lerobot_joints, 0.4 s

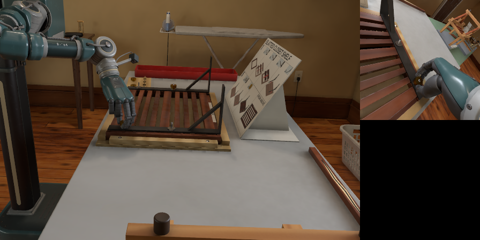R joints 57 88 -68 125 45 -84 96, 430 -405 60, 0 0 -100, 60 -80 0, 15, tips 10 33 123, 24 62 125, 6 64 125, -10 41 57, -21 41 52. Torso joints 617. Base. Camera 581 -1366 464, 2 93 -38, 100 0 5
{"j1.pos": 57.0, "j2.pos": 87.6, "j3.pos": -68.1, "j4.pos": 125.2, "j5.pos": 44.8, "j6.pos": -84.0, "j7.pos": 96.1, "grip.pos": 16, "thumb_x.pos": 9.6, "thumb_y.pos": 32.7, "thumb_z.pos": 123.4, "index_x.pos": 24.0, "index_y.pos": 62.4, "index_z.pos": 124.7, "middle_x.pos": 6.1, "middle_y.pos": 63.6, "middle_z.pos": 125.4, "ring_x.pos": -9.6, "ring_y.pos": 41.1, "ring_z.pos": 56.8, "little_x.pos": -21.5, "little_y.pos": 40.7, "little_z.pos": 51.9, "t1.pos": 616.6, "forward.pos": 0.0, "left.pos": 0.0, "turn_left.pos": 0.0}

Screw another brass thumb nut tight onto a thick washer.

{"j1.pos": 61.7, "j2.pos": 79.9, "j3.pos": -70.5, "j4.pos": 121.1, "j5.pos": 47.7, "j6.pos": -101.1, "j7.pos": 113.4, "grip.pos": 0, "thumb_x.pos": 24.3, "thumb_y.pos": 58.7, "thumb_z.pos": 113.4, "index_x.pos": 21.2, "index_y.pos": 47.6, "index_z.pos": 119.7, "middle_x.pos": 5.6, "middle_y.pos": 49.6, "middle_z.pos": 119.2, "ring_x.pos": -10.0, "ring_y.pos": 43.0, "ring_z.pos": 55.6, "little_x.pos": -21.4, "little_y.pos": 41.7, "little_z.pos": 51.1, "t1.pos": 617.3, "forward.pos": -0.2, "left.pos": -0.1, "turn_left.pos": -0.1}
